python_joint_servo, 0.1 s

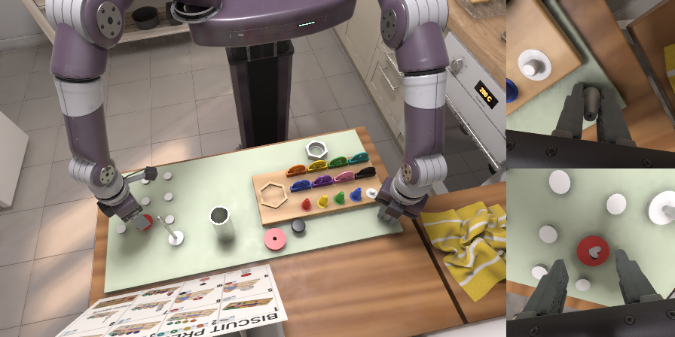R joints 33 63 23 65 0 29 27, 454 -446 67, 1 0 -100, 87 50 0, 58. L joints 0 80 15 46 0 39 -45, 576 186 30, 1 0 -100, 71 70 1, 20. Torso joints 897. Base. Camera 824 -169 776, -53 5 -85, 19 98 -6
right.servo_j([0.581, 1.093, 0.404, 1.128, 0.004, 0.507, 0.464])
right.gripper.move(0.058)
left.servo_j([-0.005, 1.397, 0.255, 0.794, -0.005, 0.686, -0.784])
left.gripper.move(0.020)
torso.move(0.897)
base.move(0.000, 0.000, 0.000)

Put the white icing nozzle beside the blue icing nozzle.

right.servo_j([0.581, 1.093, 0.405, 1.128, 0.004, 0.506, 0.463])
left.servo_j([-0.006, 1.291, 0.286, 0.873, -0.005, 0.683, -0.782])
left.gripper.move(0.016)
